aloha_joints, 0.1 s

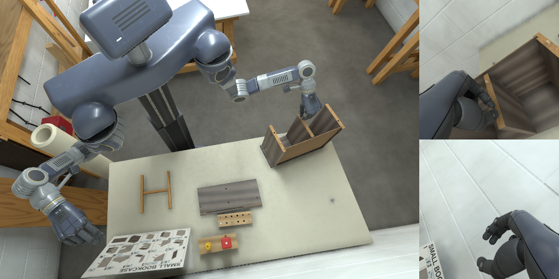R joints -50 -47 127 124 102 -82 -37, 296 -411 1335, 52 -1 -86, 82 27 50, 30, tips 15 24 124, 23 69 125, 6 69 126, -10 40 66, -21 39 59. L joints 88 28 -29 83 49 -93 -64, 340 530 1072, 1 -1 -100, -98 22 -1, 0, tips 16 -39 125, 16 -56 126, 6 -44 65, -10 -42 58, -22 -42 52. Torso joints 821. Base. Camera 536 -85 2031, -36 18 -91, 59 80 -8
[1.528, 0.492, -0.501, 1.447, 0.852, -1.615, -1.109, 0.00, 0.016, -0.039, 0.125, 0.016, -0.056, 0.126, 0.006, -0.044, 0.065, -0.010, -0.042, 0.058, -0.022, -0.042, 0.052, -0.866, -0.815, 2.222, 2.164, 1.783, -1.425, -0.652, 0.31, 0.015, 0.024, 0.124, 0.023, 0.069, 0.125, 0.006, 0.069, 0.126, -0.010, 0.040, 0.066, -0.021, 0.039, 0.059, 0.821, 0.000, 0.000, 0.000]

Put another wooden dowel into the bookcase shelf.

[1.527, 0.492, -0.502, 1.445, 0.851, -1.614, -1.110, 0.00, 0.016, -0.036, 0.125, 0.016, -0.059, 0.125, 0.006, -0.044, 0.065, -0.010, -0.042, 0.058, -0.021, -0.041, 0.053, -0.866, -0.816, 2.223, 2.165, 1.783, -1.425, -0.650, 0.31, 0.015, 0.025, 0.124, 0.023, 0.069, 0.125, 0.006, 0.069, 0.126, -0.010, 0.040, 0.066, -0.021, 0.039, 0.059, 0.821, 0.000, 0.000, 0.000]
